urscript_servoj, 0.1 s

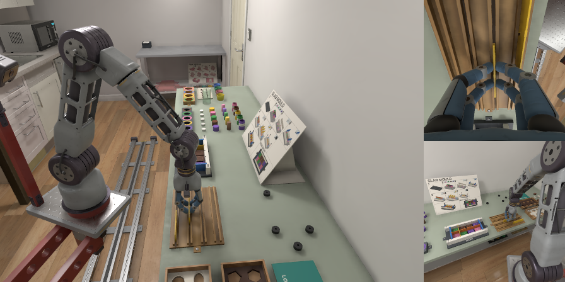R joints 80 16 127 0 37 164, 382 -409 43, 0 0 -100, -44 90 0, 0, tips 18 -8 147, 18 9 147, -18 8 147, -18 -8 147. Torso joints 296. Base. Camera -228 -739 708, 80 32 -50, 36 -93 -1
servoj([1.4028, 0.2873, 2.2129, -0.0070, 0.6436, 2.8581])
rq_move(254)
set_thumb([0.018, -0.008, 0.147])
set_index([0.018, 0.009, 0.147])
set_middle([-0.018, 0.008, 0.147])
set_ring([-0.018, -0.008, 0.147])
set_torso([0.296])
set_base([0.000, 0.000, 0.0000])

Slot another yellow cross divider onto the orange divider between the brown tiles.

servoj([1.4030, 0.2772, 2.2091, -0.0069, 0.6574, 2.8579])
set_thumb([0.018, 0.008, 0.138])
set_index([0.018, -0.016, 0.133])
set_middle([-0.018, -0.017, 0.133])
set_ring([-0.018, 0.016, 0.133])
